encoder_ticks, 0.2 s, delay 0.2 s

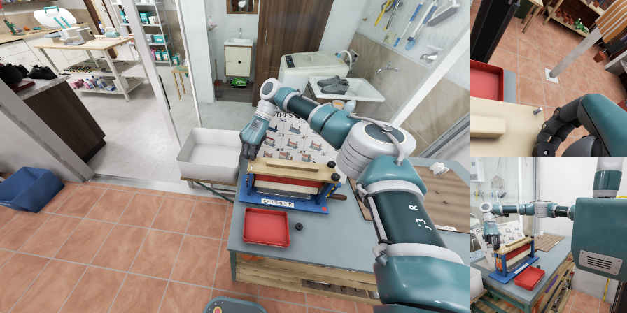R joints 90 12 -93 50 127 -100 -110, 570 5 199, 0 2 -100, -86 51 1, 16, tips 14 31 124, 24 63 125, 6 63 125, -10 43 56, -22 42 51. Torso joints 792. Base. Camera 136 11 634, 69 10 -72, 14 -99 0
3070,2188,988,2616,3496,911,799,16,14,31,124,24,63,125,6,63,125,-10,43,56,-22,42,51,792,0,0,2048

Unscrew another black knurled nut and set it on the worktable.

3116,2031,843,2473,3434,724,313,2,15,45,120,22,53,122,6,53,121,-11,43,55,-21,42,51,792,0,0,2048
